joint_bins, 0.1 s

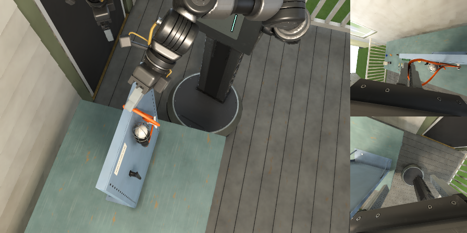R joints 157 35 -131 119 -73 49 -157, 400 -299 1355, -5 -2 -100, -68 -74 5, 110. L joints 146 -2 -121 57 -58 32 72, 671 30 1566, 69 -19 -70, -73 -10 -68, 6. Torso joints 876. Camera 861 269 2233, -31 -19 -93, -53 85 0

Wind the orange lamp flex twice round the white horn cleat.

128 128 128 128 128 128 128 255 126 130 126 128 129 126 126 0 128
